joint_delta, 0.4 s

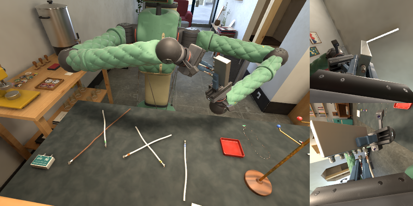R joints 90 16 -75 97 -48 53 40, 641 285 1122, -40 81 -43, 28 -34 -90, 7. L joints 92 69 -108 118 78 84 91, 683 324 1120, 18 -32 93, -59 72 36, 22. Torso joints 524. Camera 1231 133 1407, -75 -8 -65, -14 99 3

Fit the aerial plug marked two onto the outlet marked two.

R502490496499494490506493 L500500500500500499499478
